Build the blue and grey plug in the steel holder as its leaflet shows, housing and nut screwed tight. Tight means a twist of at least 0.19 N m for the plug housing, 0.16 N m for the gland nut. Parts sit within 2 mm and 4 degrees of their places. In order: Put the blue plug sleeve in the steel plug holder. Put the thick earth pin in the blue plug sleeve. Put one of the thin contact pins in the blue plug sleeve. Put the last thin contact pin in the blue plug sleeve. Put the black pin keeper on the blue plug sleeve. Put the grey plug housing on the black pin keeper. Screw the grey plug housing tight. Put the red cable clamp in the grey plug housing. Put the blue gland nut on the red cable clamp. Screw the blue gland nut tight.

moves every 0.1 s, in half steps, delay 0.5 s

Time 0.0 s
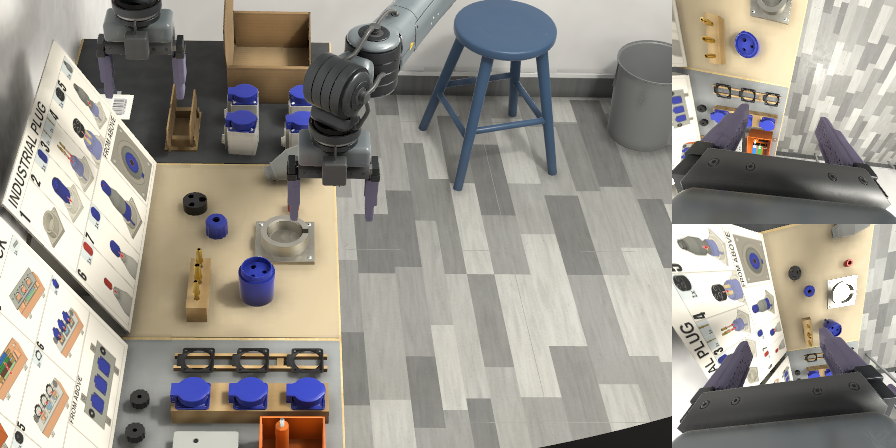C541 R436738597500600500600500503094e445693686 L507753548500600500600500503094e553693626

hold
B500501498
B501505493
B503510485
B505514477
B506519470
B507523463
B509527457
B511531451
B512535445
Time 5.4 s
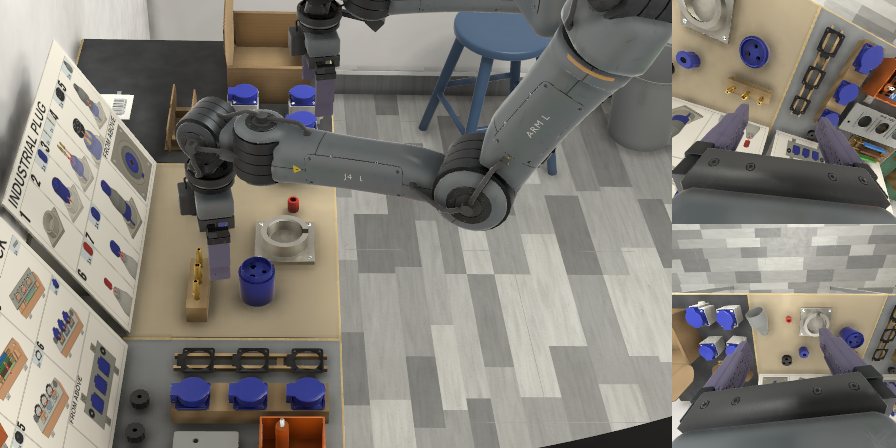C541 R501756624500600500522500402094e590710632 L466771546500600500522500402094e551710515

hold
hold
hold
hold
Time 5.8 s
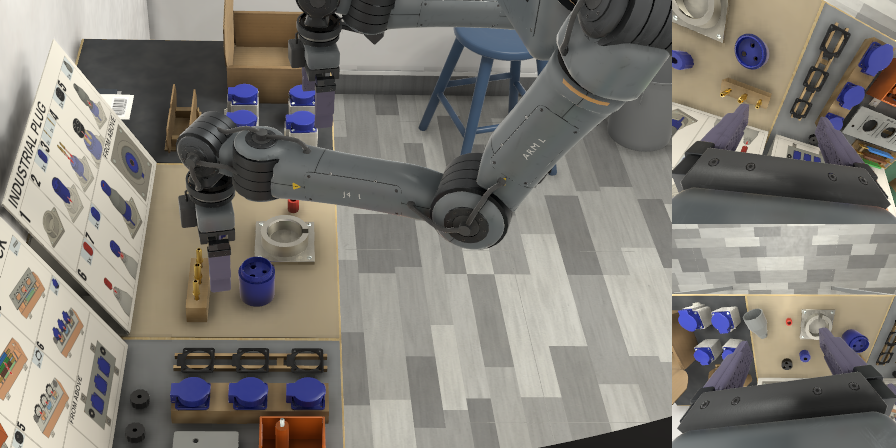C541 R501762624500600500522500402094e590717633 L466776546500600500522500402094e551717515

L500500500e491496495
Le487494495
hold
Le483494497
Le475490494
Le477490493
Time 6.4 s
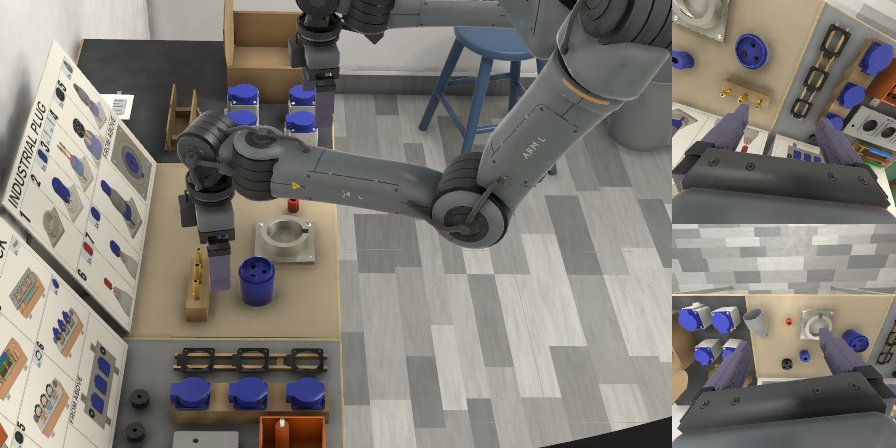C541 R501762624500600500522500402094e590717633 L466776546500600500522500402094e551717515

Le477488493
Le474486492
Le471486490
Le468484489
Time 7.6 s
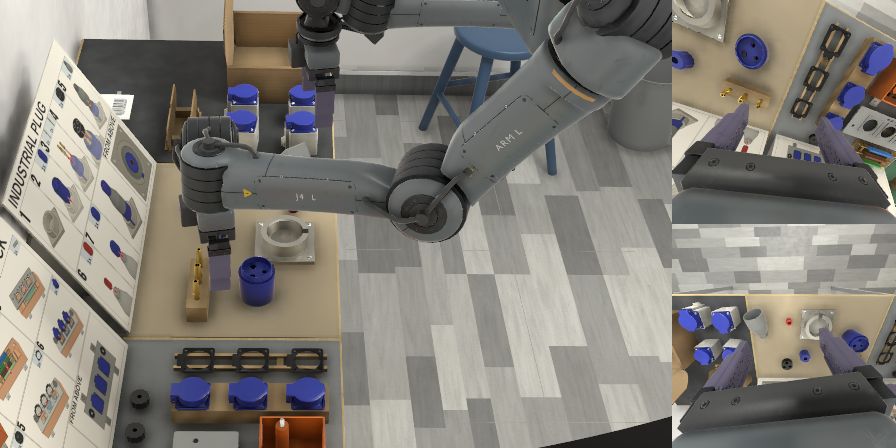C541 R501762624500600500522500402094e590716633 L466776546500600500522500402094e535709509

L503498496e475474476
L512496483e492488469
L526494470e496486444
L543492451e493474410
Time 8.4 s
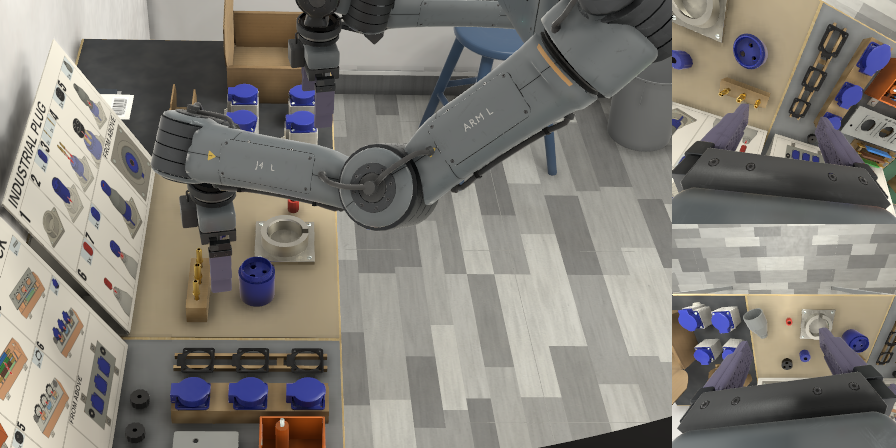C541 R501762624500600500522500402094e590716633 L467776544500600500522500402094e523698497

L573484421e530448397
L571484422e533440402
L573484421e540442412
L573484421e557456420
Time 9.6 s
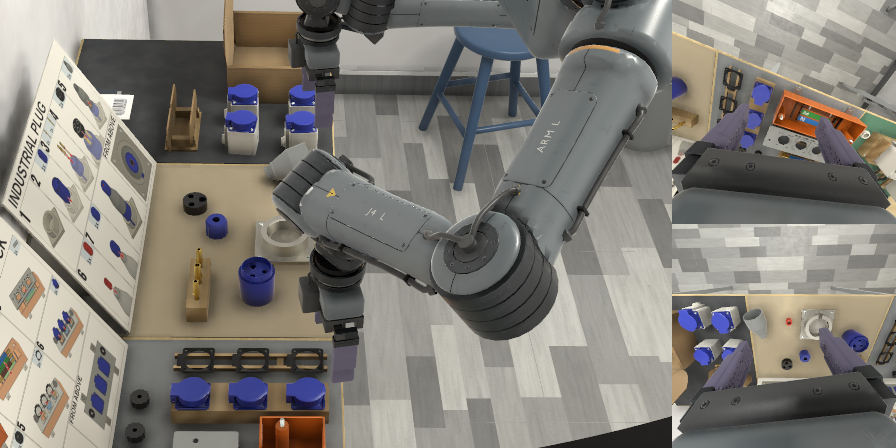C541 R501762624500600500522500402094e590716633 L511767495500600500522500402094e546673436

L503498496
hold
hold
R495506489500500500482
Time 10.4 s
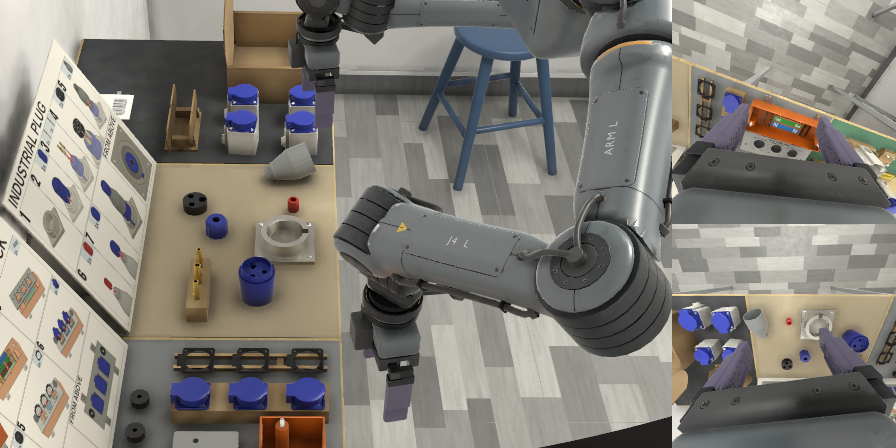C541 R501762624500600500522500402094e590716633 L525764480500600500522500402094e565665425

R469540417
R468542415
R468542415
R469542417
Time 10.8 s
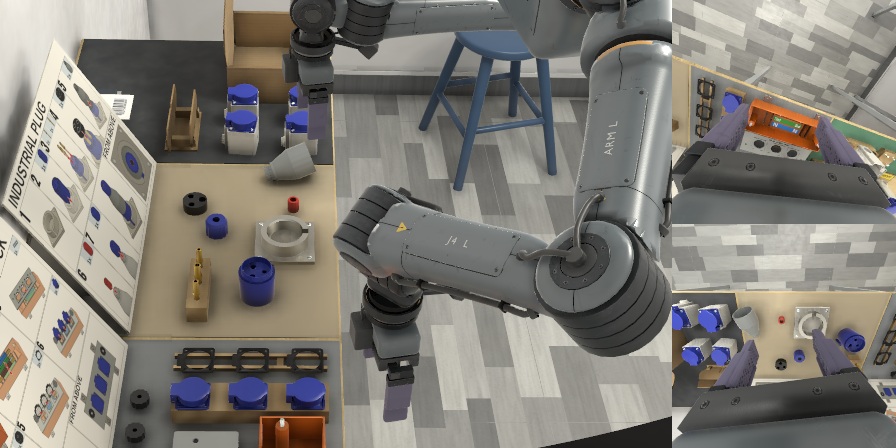C541 R498766617500600500521500402076e587717635 L525764480500600500522500402094e564665425

R469542417
R468542415
R469540417
R470538423
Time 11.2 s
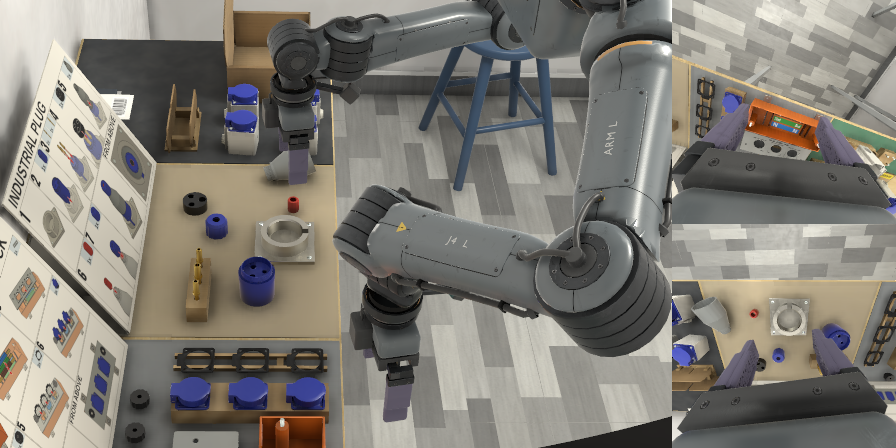C541 R492774601500600500522500402076e575721636 L524764480500600500522500402094e564665425

R473536431
R483532455
R493526481
R500514496
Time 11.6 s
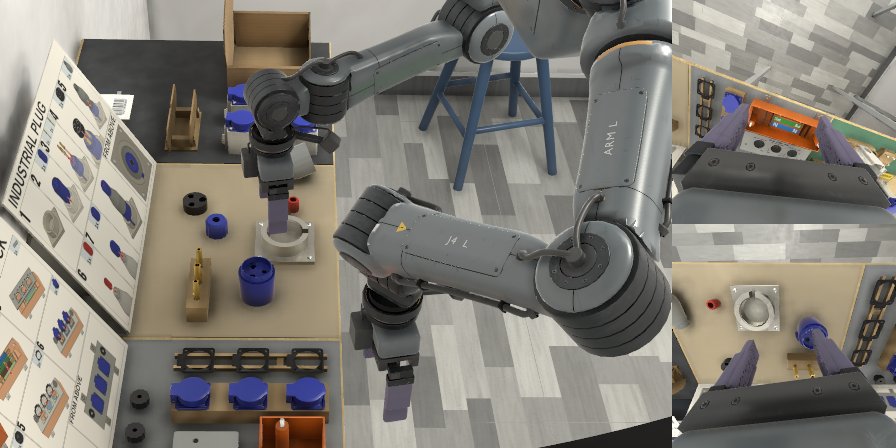C541 R485783582500600500522500402076e562723629 L525764480500600500522500402094e564665425

hold
R500500500
hold
hold
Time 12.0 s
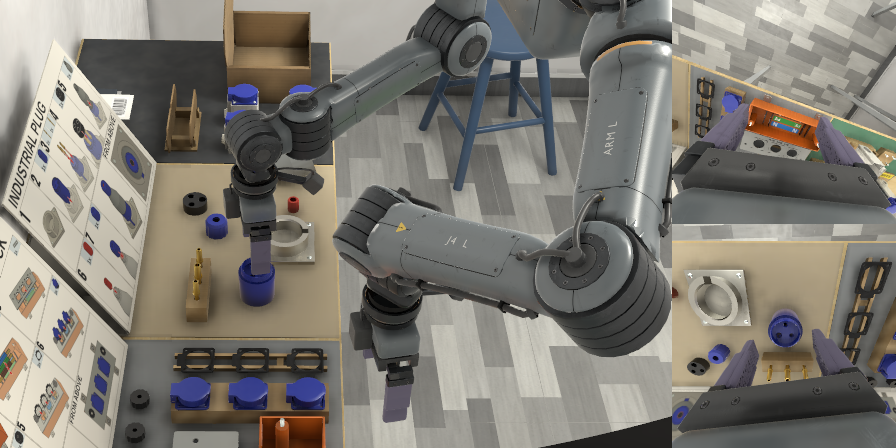C541 R479792568500600500522500402076e552723619 L524764480500600500522500402094e564665425

hold
hold
R500502500500492500500
R498504501500482500500
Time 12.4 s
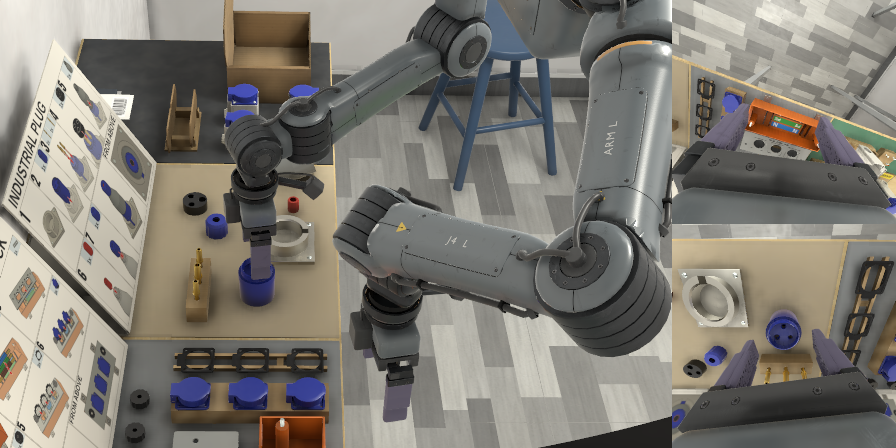C541 R479793567500600500522500402076e552723618 L524764480500600500522500402094e564665425

R498506501500468500500
R498508501500456500500
R500510500500448500500
R500512500500444500500
R500510500500446500500
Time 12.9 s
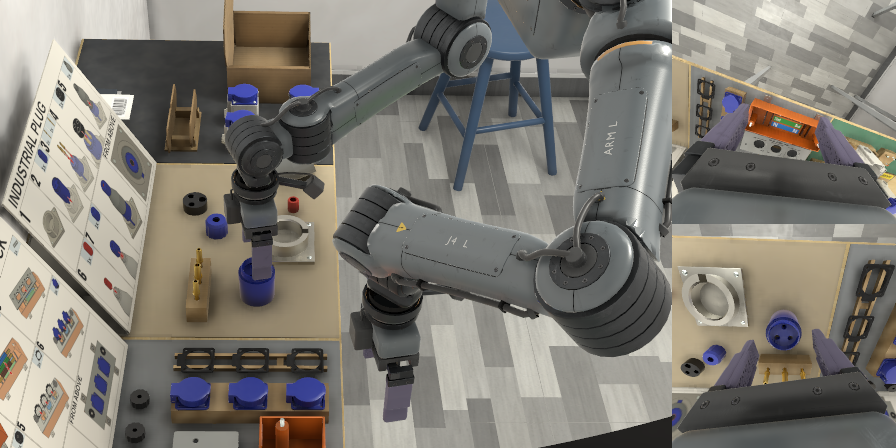C541 R479794567500600500526500403076e552723618 L525764480500600500522500402094e564665425

R500512500500454500500
R500524500500474500500
R500534500
R501530502
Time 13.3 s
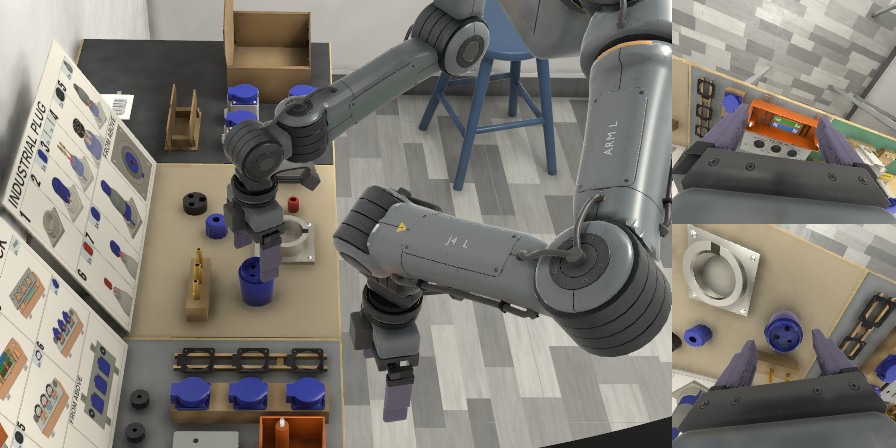C541 R479796567500600500558500418076e551723619 L524764480500600500522500402094e564665425

R500520500500500500460
R500510500500500500460
R500504500500500500460
hold
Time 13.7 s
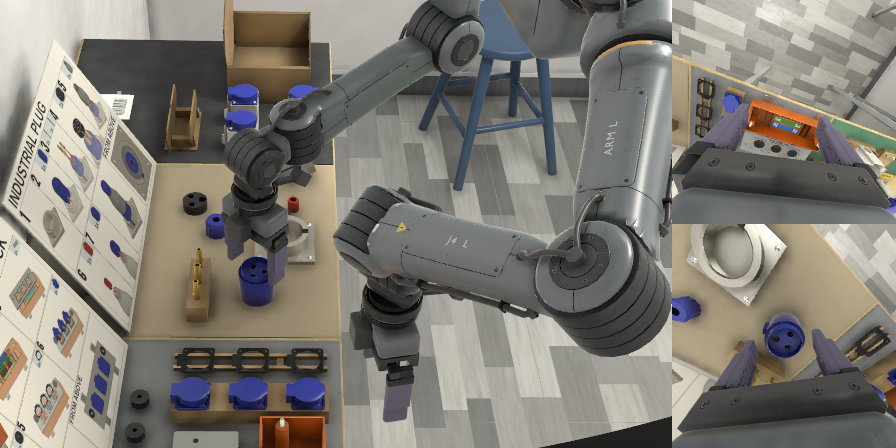C541 R479800568500600500578500437076e549723620 L524764480500600500522500402094e564665425

R500500500500500500460
R500500500500500500490
R500500500500500500490
R500500500500500500490
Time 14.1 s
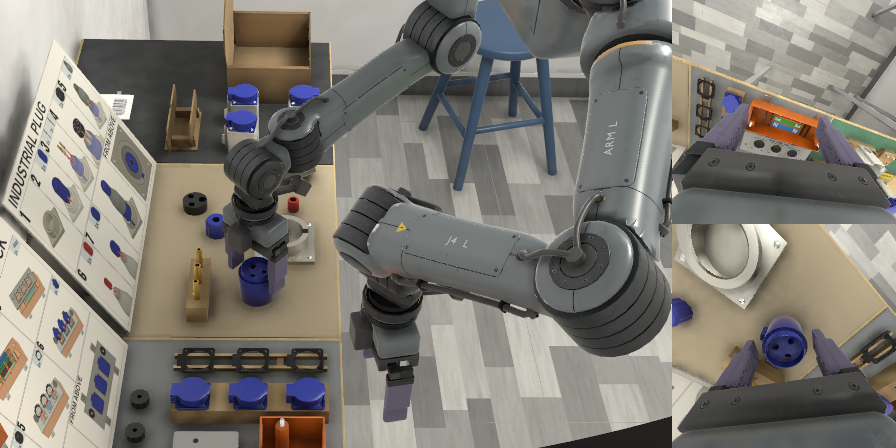C541 R479804568500600500578500437074e548723620 L524764480500600500522500402094e564665425

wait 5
R499486503500506500500
R502472508500516500500
R504470518500534500500
R508476527500552500500
R510478531500560500500
R511478532500564500500
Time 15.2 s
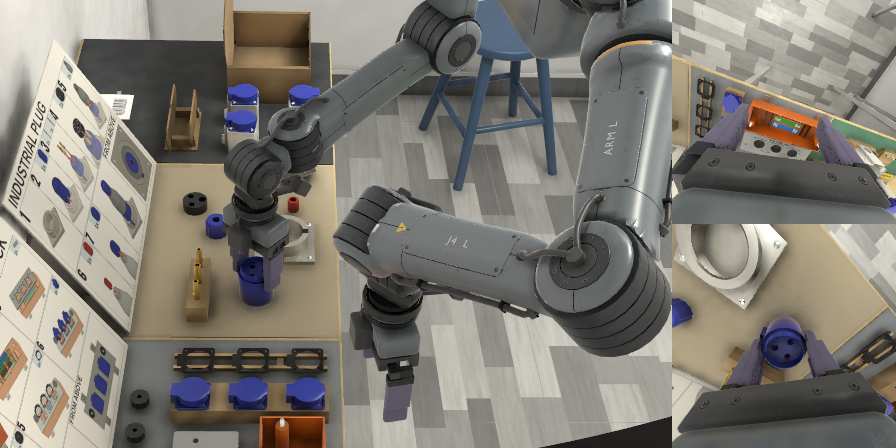C541 R479804568500600500578500437057e548723620 L525764480500600500522500402094e564665425

R511482532500566500500
R512488534502564499500
R511492532502564499500
R508494531500566500500
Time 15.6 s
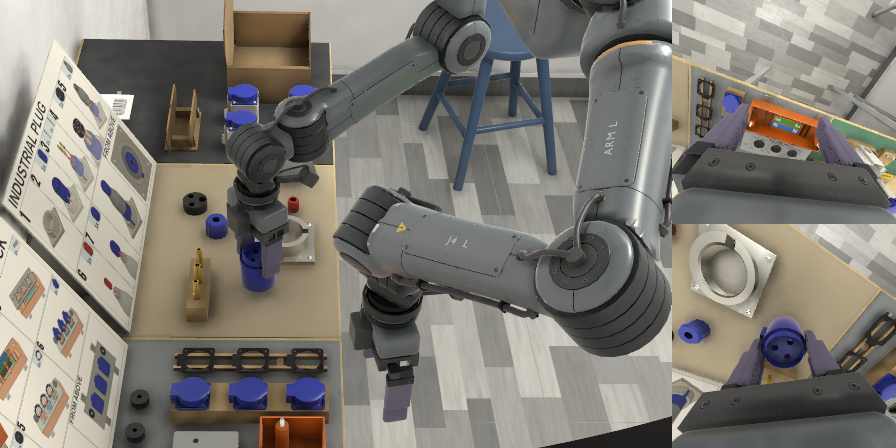C541 R479799571500600500564500423057e553724621 L524764480500600500522500402094e564665425

R511498532500566500500
R511498532501564502500
R509498533501564502500
R509498533500564500500
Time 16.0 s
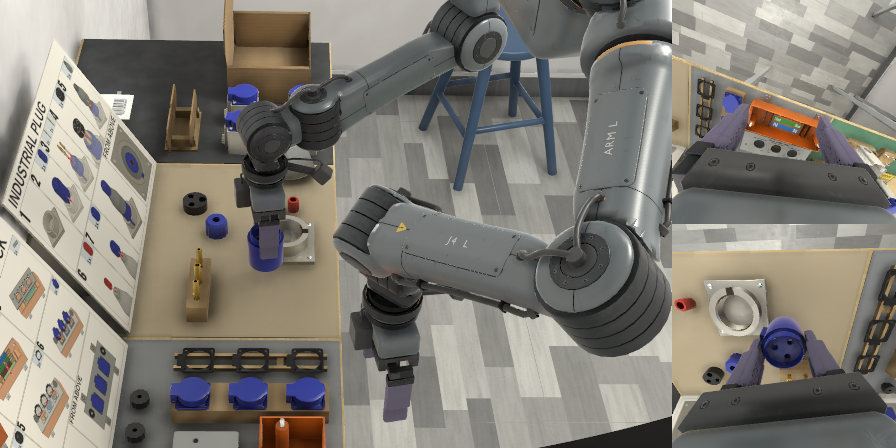C541 R482794579500600500514500401057e559724623 L525764480500600500522500402094e564665425

R510498531500564500500
R510498531502564499500
R510498531502562499500
R509500529500556500500
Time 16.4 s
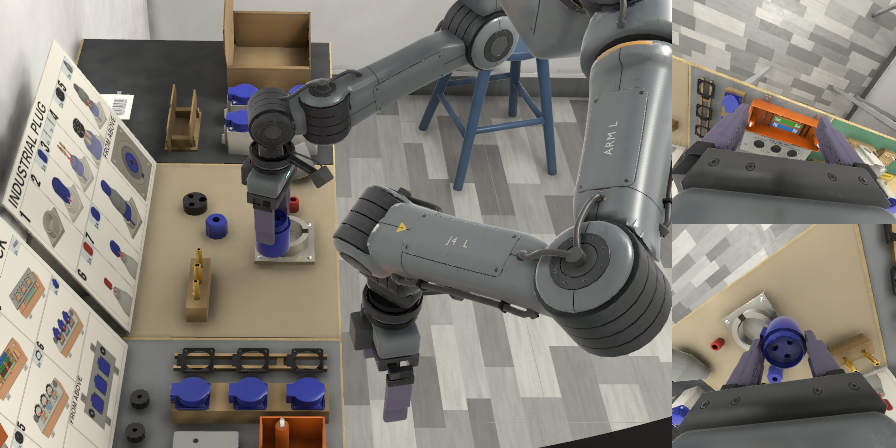C541 R484794585500600500470500405057e564723624 L525764480500600500522500402094e564665425

R508508521500540500500
R503516512500524500500
R500512504
R501504502500502500500
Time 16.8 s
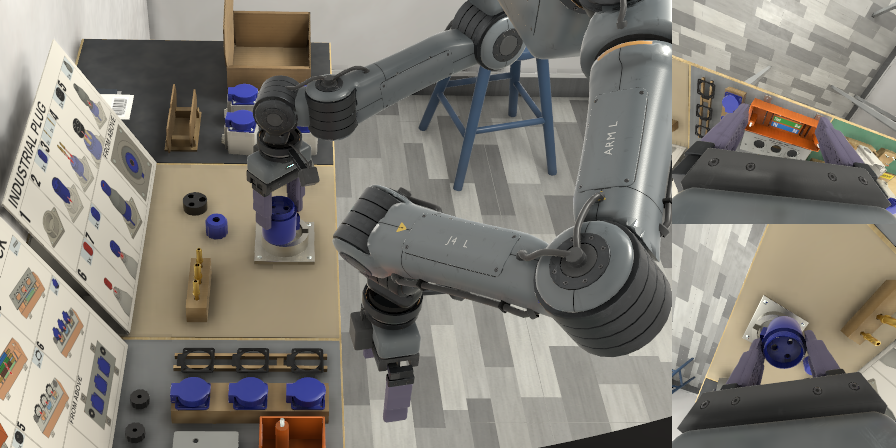C541 R487793593500600500423500436057e567723624 L525764480500600500522500402094e564665425

hold
R500498500
hold
hold
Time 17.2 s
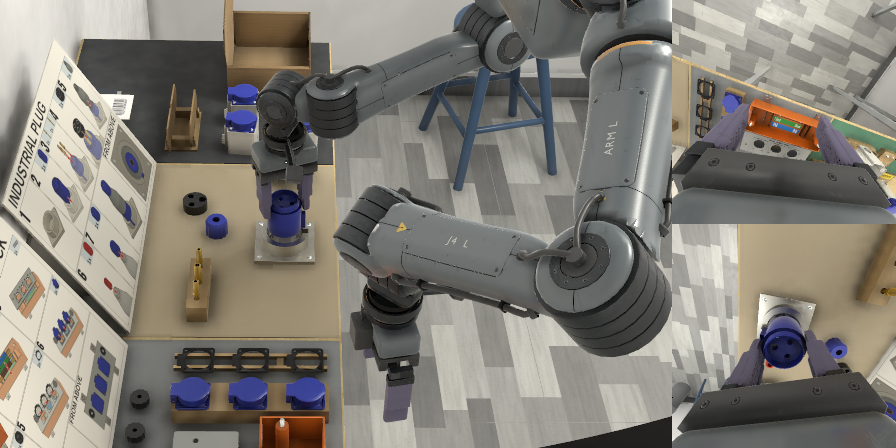C541 R489795598500600500407500463057e569723620 L525764480500600500522500402094e564665425

hold
R501502497
R500506496
R501512497
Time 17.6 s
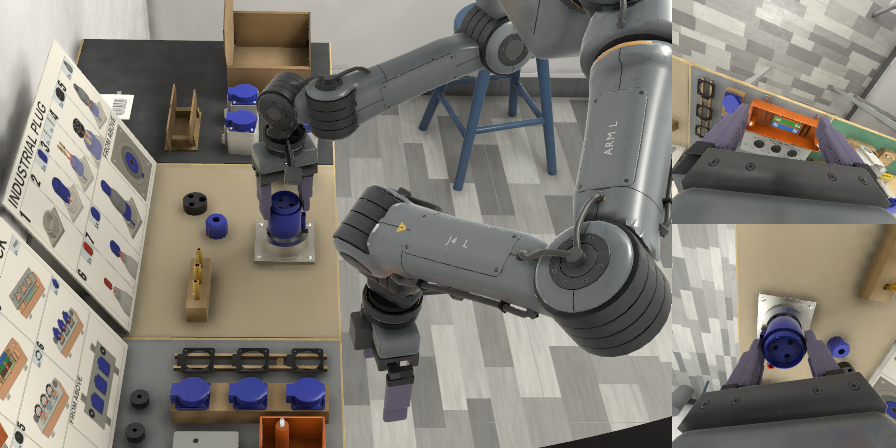C541 R489795598500600500407500464057e570723620 L524764480500600500522500402094e564665425

R500518500
R500522500
R499524498
R500520500
R502514499
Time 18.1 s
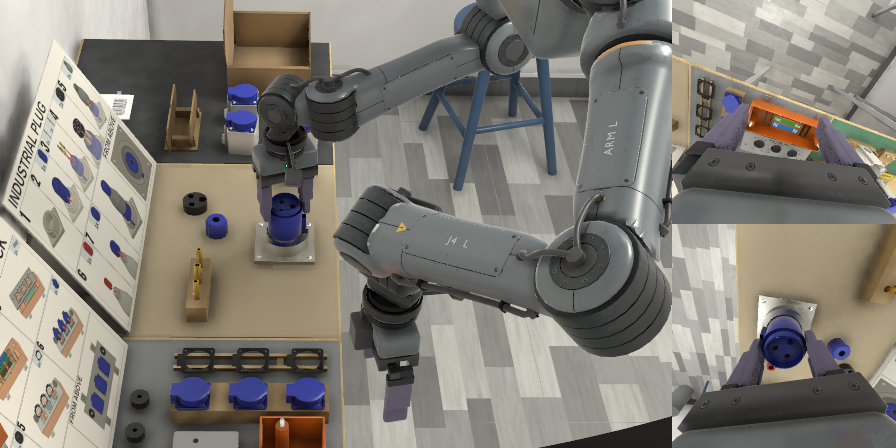C541 R489796597500600500407500464057e570723619 L525764480500600500522500402094e564665425

R502508499
hold
hold
R500500500
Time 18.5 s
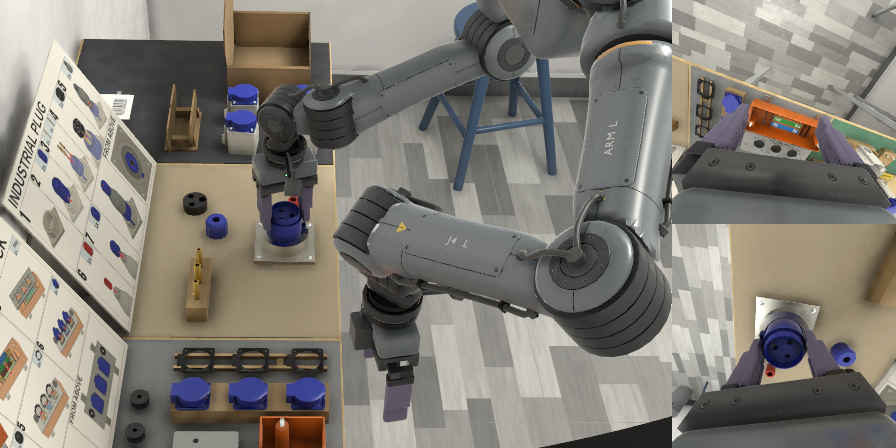C541 R489801597500600500407500464057e570722615 L524764480500600500522500402094e564665425

hold
hold
hold
R500500500500500500511
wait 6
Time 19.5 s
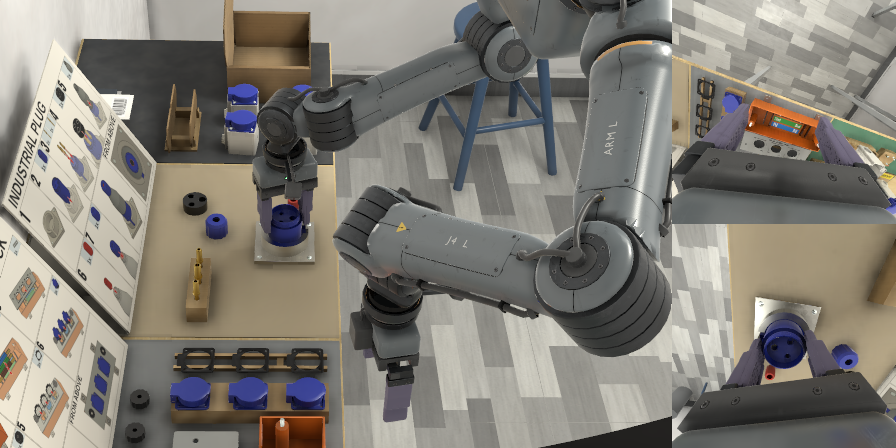C541 R489802597500600500407500464057e570722614 L524764480500600500522500402094e564665425

hold
R500494500
R500486500
R500472500
R497460499500498500460
R489456490500494500460
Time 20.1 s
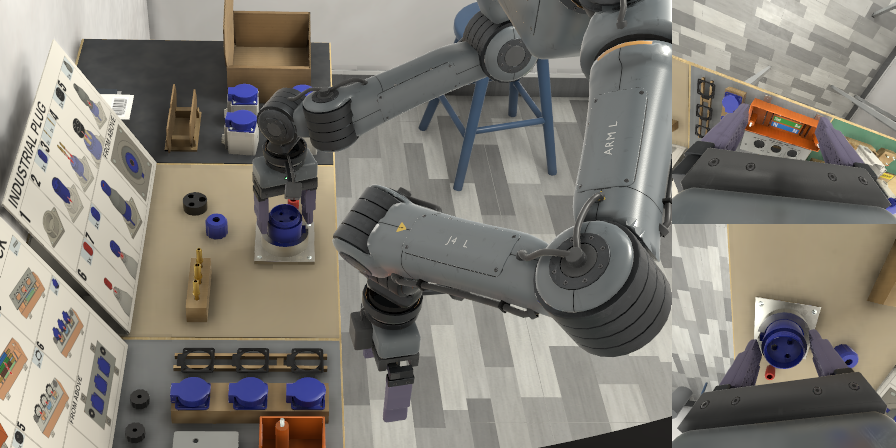C541 R489802597500600500407500464068e570722614 L524764480500600500522500402094e564665425

R476458478500486500460
R456474459500472500500
R440492444500462500460
R434500432499458498500 L499500498
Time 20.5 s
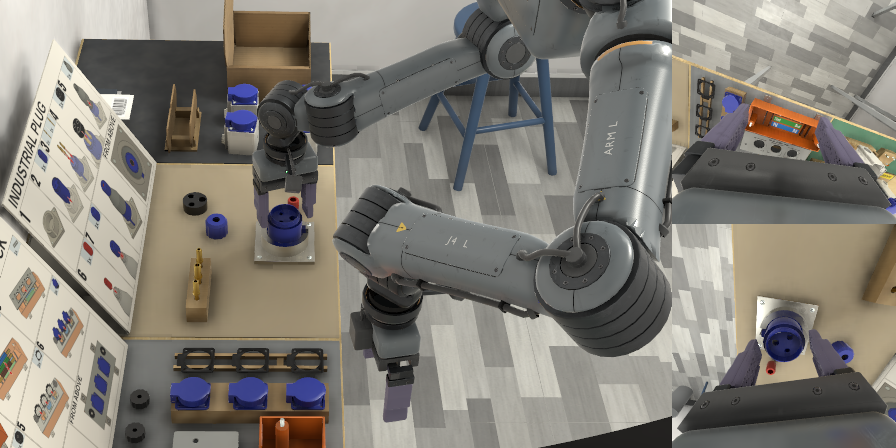C541 R489798597500600500407500464068e570722616 L525764480500600500522500402094e564665425

R431500431500456500500
R429498434500456500500
R431498435500458500500
R438500441498462501500
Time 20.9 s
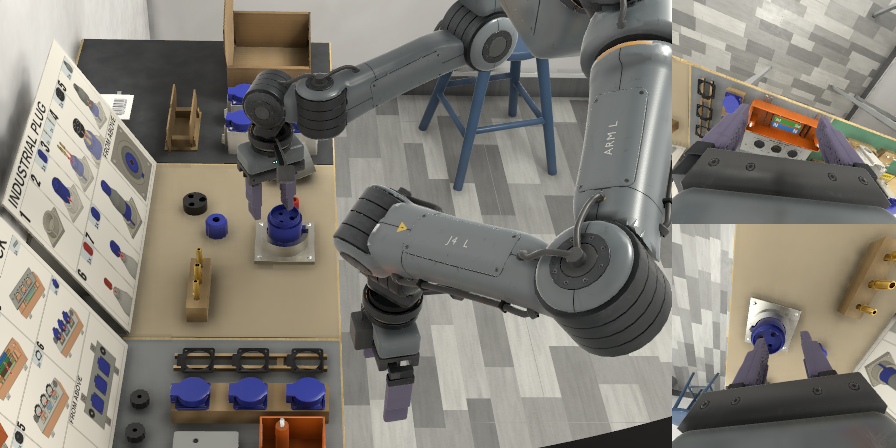C541 R482791591500600500414500450039e562724623 L525764480500600500522500402094e564665425

R450502451498466501500
R467510469500478500500
R484516485500490500500
hold
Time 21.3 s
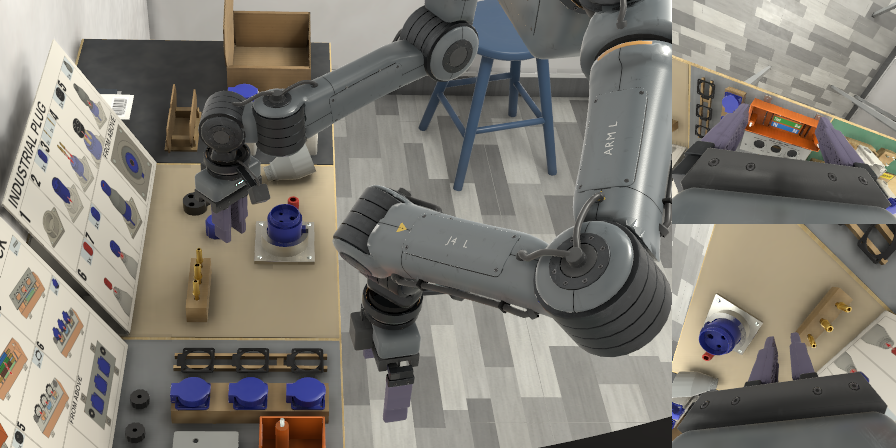C541 R466791576500600501435501424021e546723614 L525764480500600500522500402094e564665425

R502504499
hold
hold
hold
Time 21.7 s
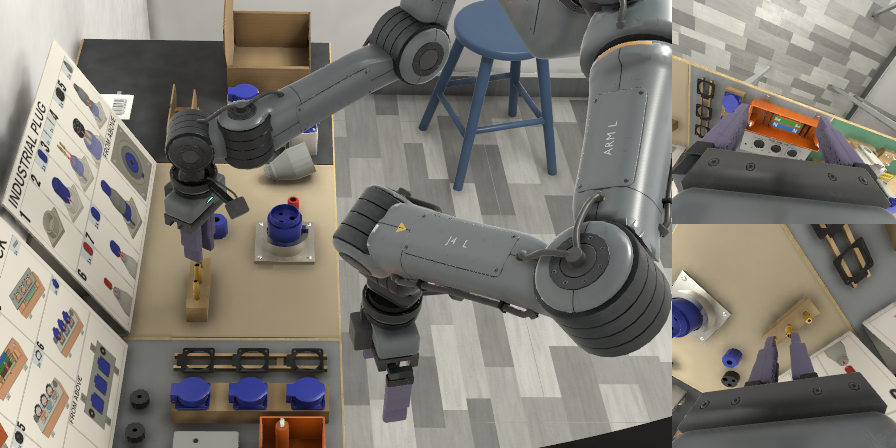C541 R457792567500600501452501412021e535719606 L524764480500600500522500402094e564665425

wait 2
R496508497
R495518494
R497528493498500501500
R500532496
R502522499
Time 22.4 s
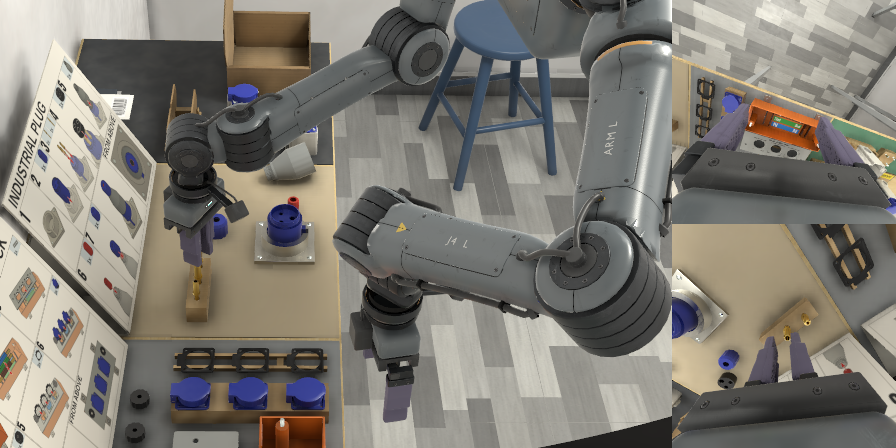C541 R457793567500600500453500412021e534718605 L524764480500600500522500402094e564665425

hold
hold
R500500500500500500479
hold
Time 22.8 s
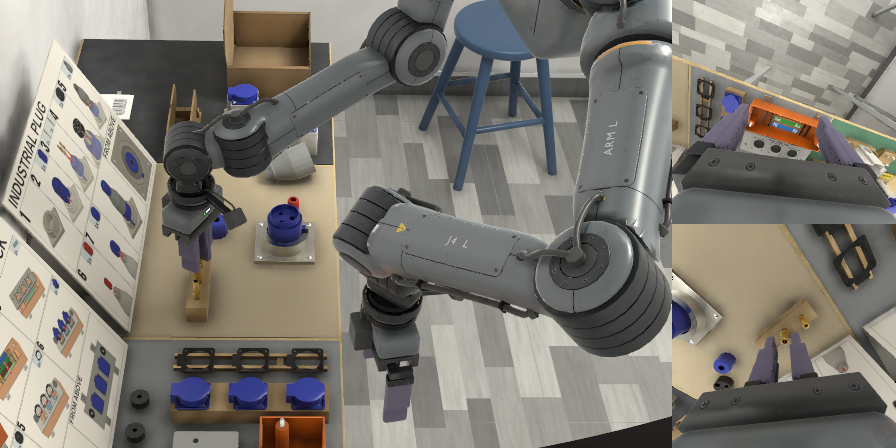C541 R456797566500600500453500412021e533718603 L524764480500600500522500402094e564665425

hold
hold
hold
hold
hold
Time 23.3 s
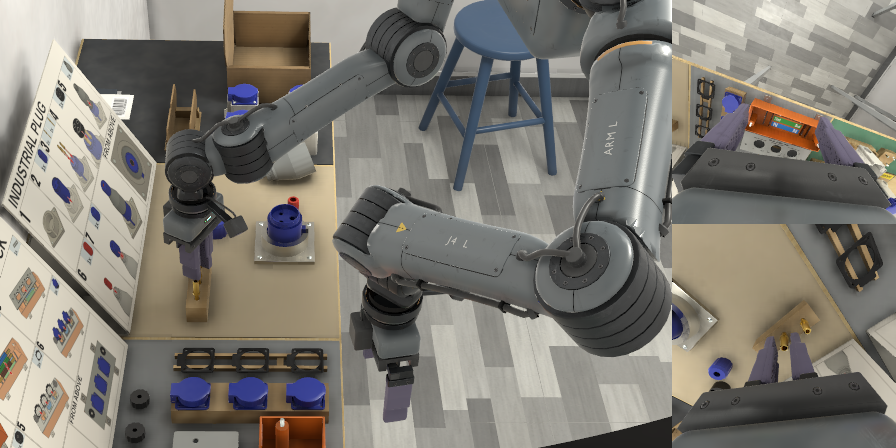C541 R456800566500600500453500412021e533717602 L524764480500600500522500402094e564665425

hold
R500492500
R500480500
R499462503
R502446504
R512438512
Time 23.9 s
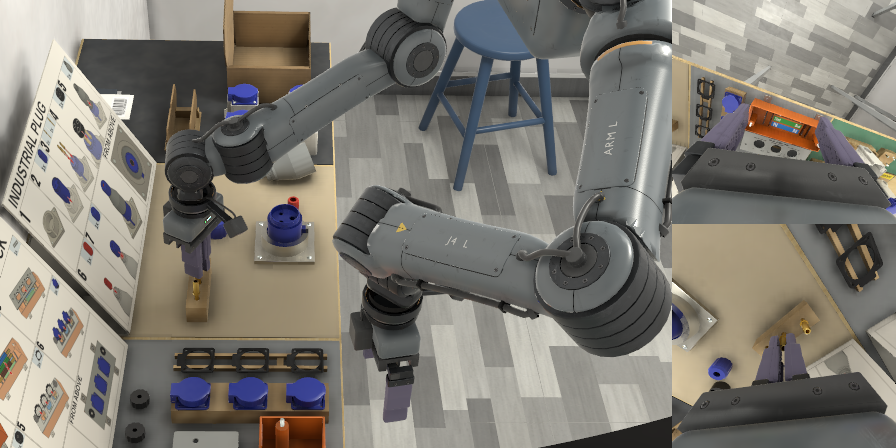C541 R456800566500600500453500412010e533717602 L524764480500600500522500402094e564665425

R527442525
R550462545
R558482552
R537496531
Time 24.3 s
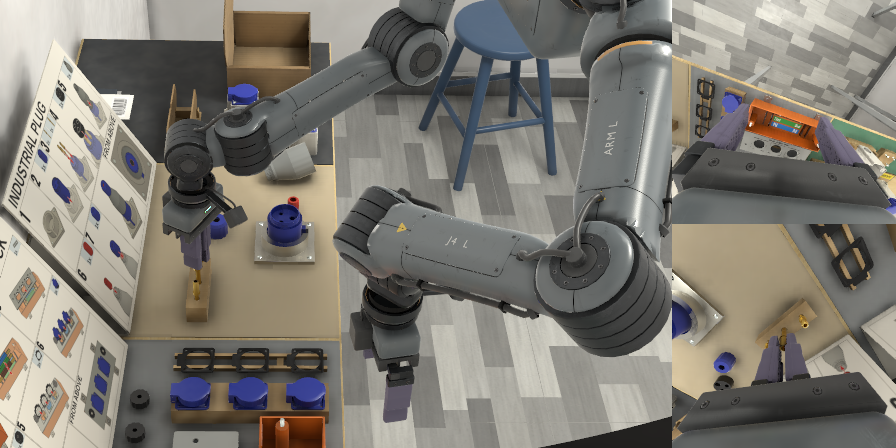C541 R456793566500600500453499412011e534718603 L525764480500600500522500402094e564665425

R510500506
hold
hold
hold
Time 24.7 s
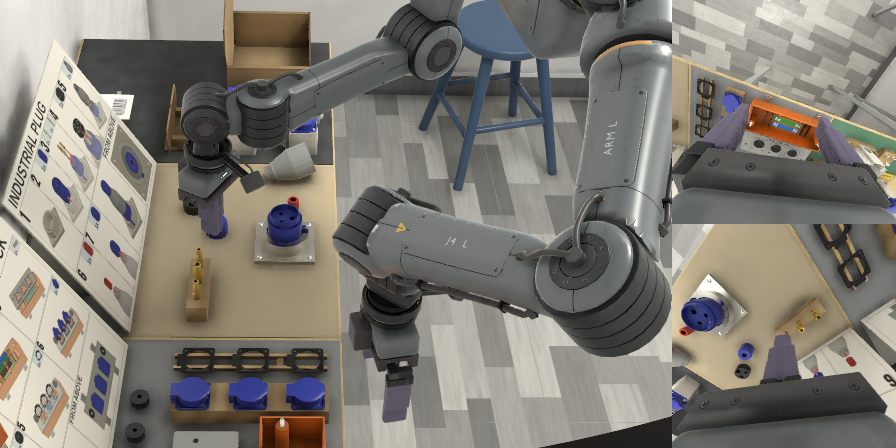C541 R464783573499600499453499412000e540721613 L524764480500600500522500402094e564665425

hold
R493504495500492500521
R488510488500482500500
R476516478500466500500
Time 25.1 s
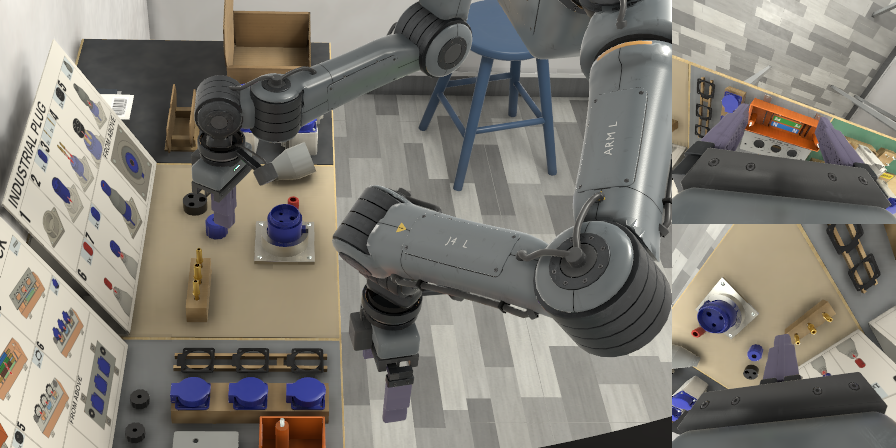C541 R466782575500600499453499412000e544723617 L524764480500600500522500402094e564665425

R468524471500454500500
R464528466500448500500
R465528468500450500500
R476528478500466500500
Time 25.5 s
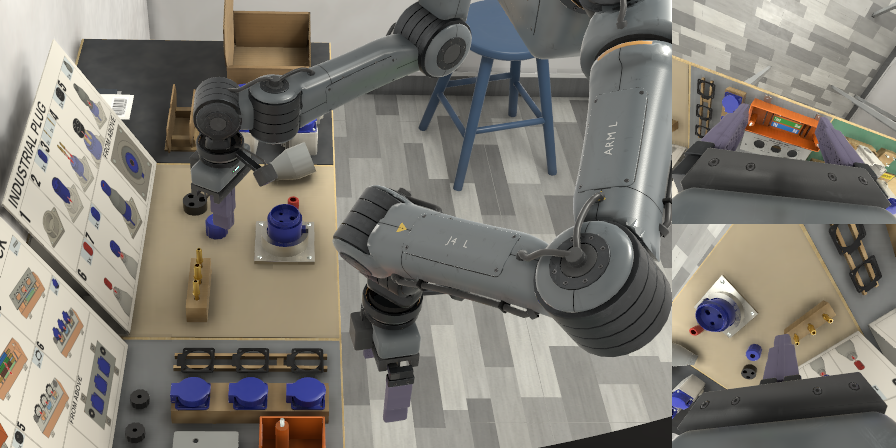C541 R466783574500600500457500410000e544722616 L525764480500600500522500402094e564665425

R489524490500482500500
R496514497
hold
R500500500
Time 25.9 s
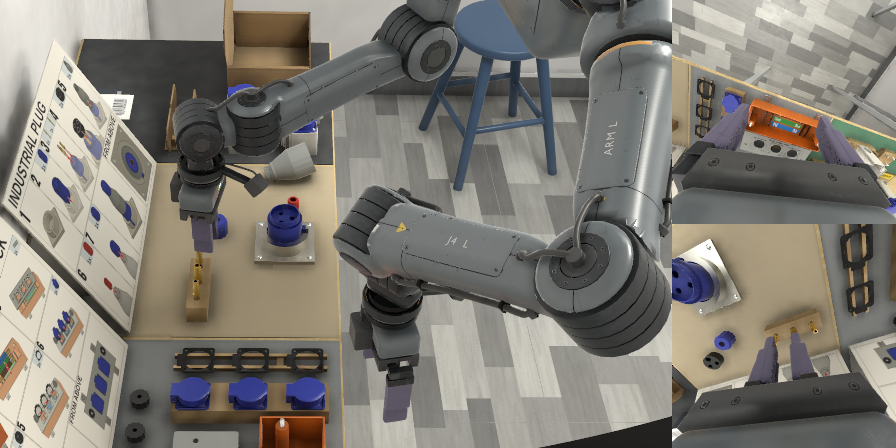C541 R459789568500600500491500400021e538721610 L524764480500600500522500402094e564665425

hold
hold
hold
hold
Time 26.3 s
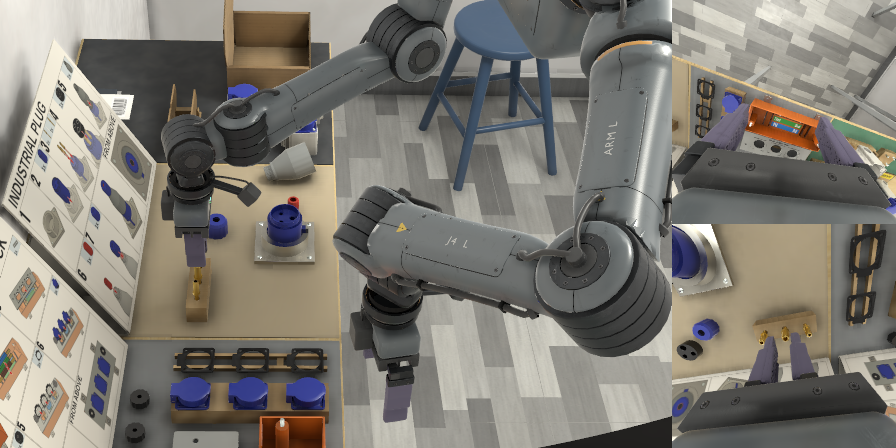C541 R456793566501600500503500400021e533719607 L525764480500600500522500402094e564665425

R499514498
R499528498
R499530498498498501500
R499526498
R499516498501500502500
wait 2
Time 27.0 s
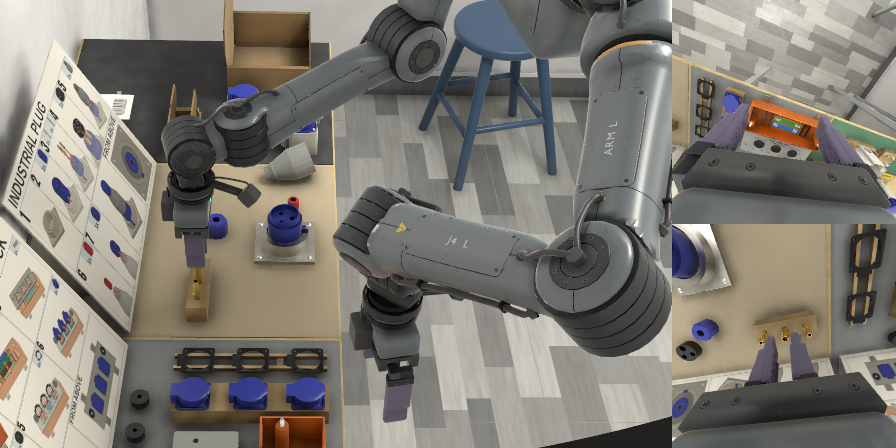C541 R456793566500600500503500400021e533719607 L524764480500600500522500402094e564665425

R500500500500500500479
hold
hold
R500500500
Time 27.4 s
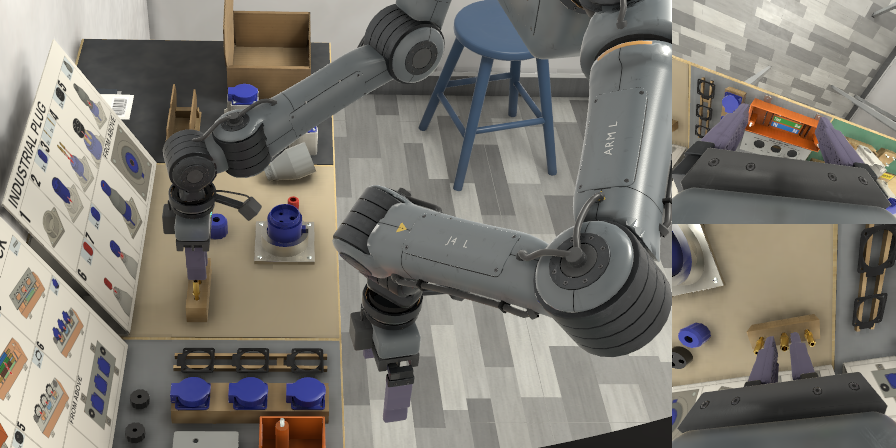C541 R456800565500600500504500400021e532718605 L525764480500600500522500402094e564665425

hold
hold
hold
hold
R500492500
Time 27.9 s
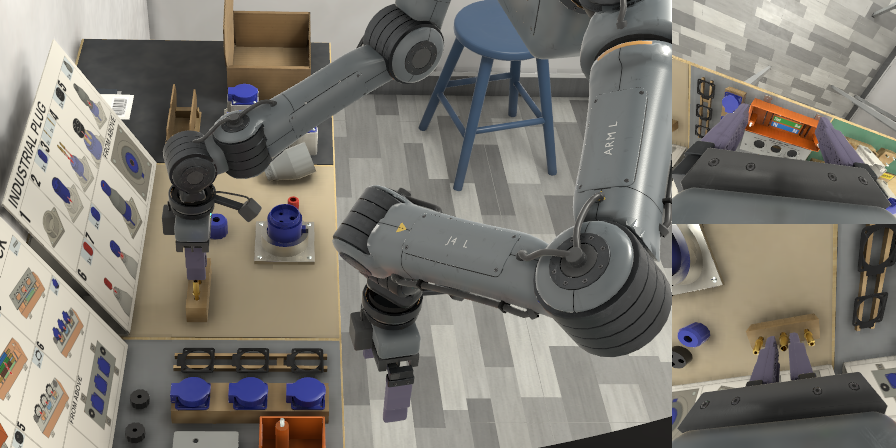C541 R456800565499600500503500400019e532718605 L524764480500600500522500402094e564665425

R500480500
R498462501
R501446502
R512440512
R528442526
R548460546
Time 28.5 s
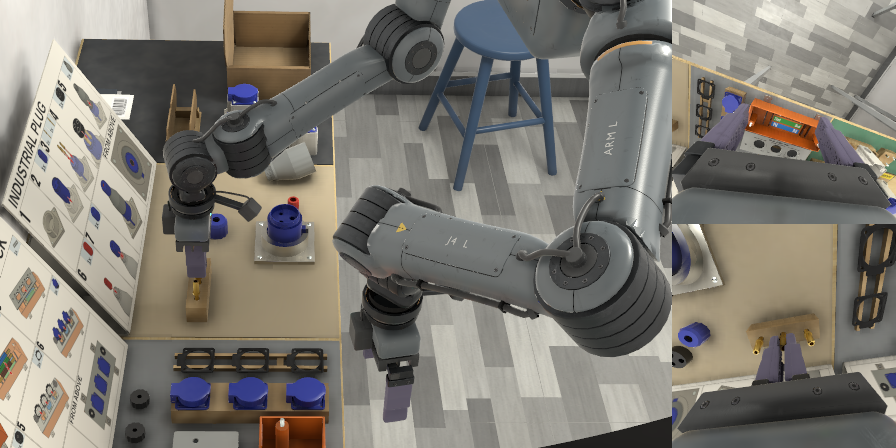C541 R456799565500600500503500400010e532718606 L524764480500600500522500402094e564665425

R567480561
R577490567
R577490567
R573490569
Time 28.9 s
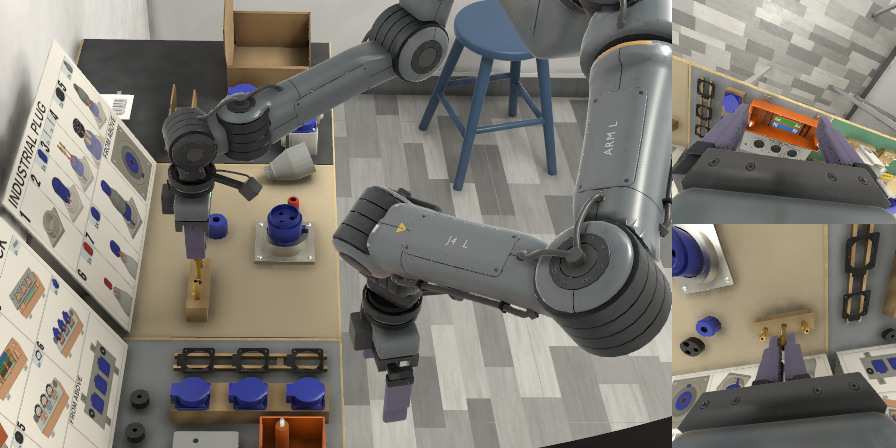C541 R457788566499600500503500400010e535720609 L524764480500600500522500402094e564665425

R573490569
R568492563
R558496552
R538508533
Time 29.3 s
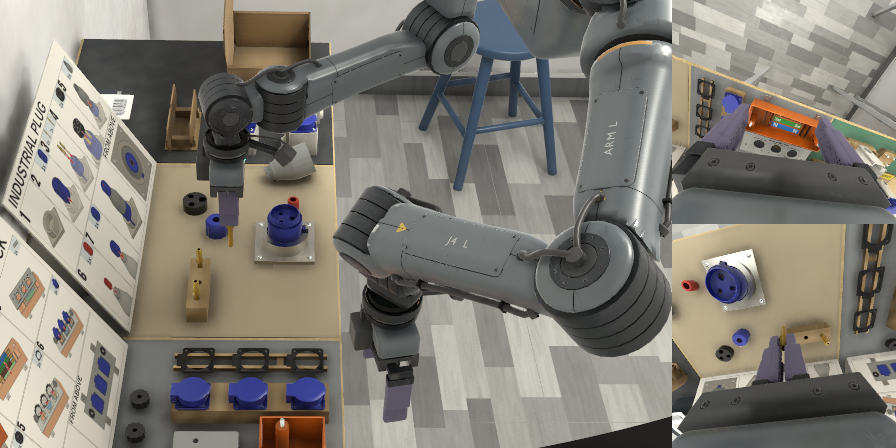C541 R470782578499600500503500400010e550723621 L525764480500600500522500402094e564665425

R519516516
R504512505
hold
hold
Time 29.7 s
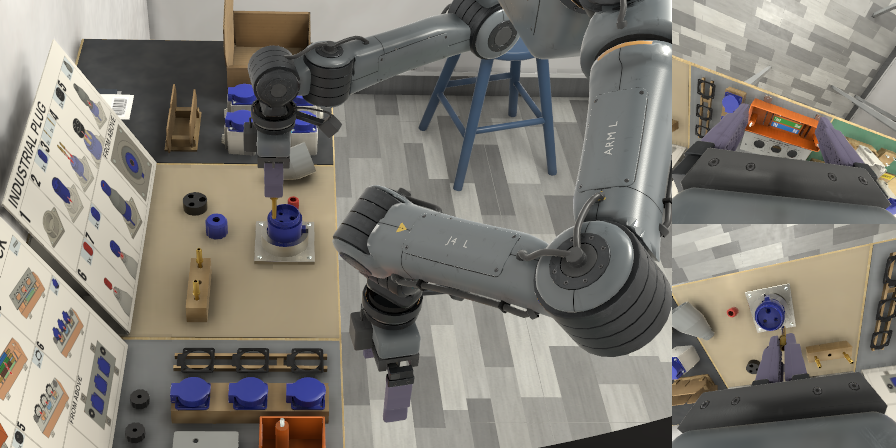C541 R486780593499600500503500400010e568723632 L525764480500600500522500402094e564665425

hold
hold
hold
hold
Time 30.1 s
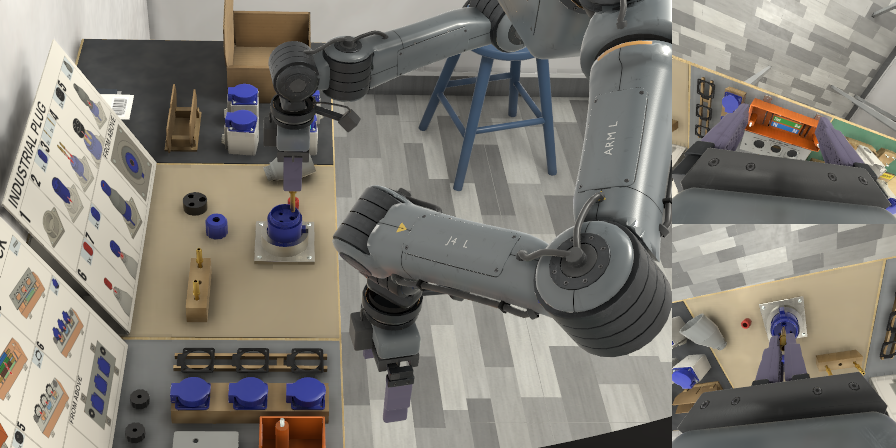C541 R492782598499600500503500400010e574721634 L524764480500600500522500402094e564665425

R500510500
R500520500499500498500
R499522498
R497520499
R500526500
R501532502
